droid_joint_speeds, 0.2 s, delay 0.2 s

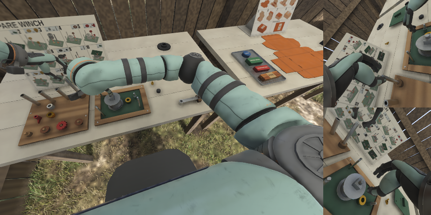R joints 87 15 -66 95 80 -123 125, 481 99 130, 9 -7 -99, 99 9 9, 37, tips 12 14 104, 20 64 105, 5 64 105. L joints 66 73 -48 95 110 -71 17, 566 271 164, 0 0 -100, -79 62 0, 24, tips 13 -22 104, 20 -58 106, 5 -58 105. Torso joints 241. Base. Camera 129 -18 500, 47 -17 -87, -28 -96 4

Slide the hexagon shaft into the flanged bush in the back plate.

[-0.26, 0.48, 0.22, 0.28, -0.18, 0.75, -1.16, 0.54, 0.000, 0.000, 0.000, 0.000, 0.000, 0.000, 0.000, 0.000, 0.000, 0.02, 0.01, -0.04, 0.02, -0.12, -0.01, 0.18, 0.68, 0.000, 0.000, 0.000, 0.000, 0.000, 0.000, 0.000, 0.000, 0.000, 0.000, 0.000, 0.000, 0.00]
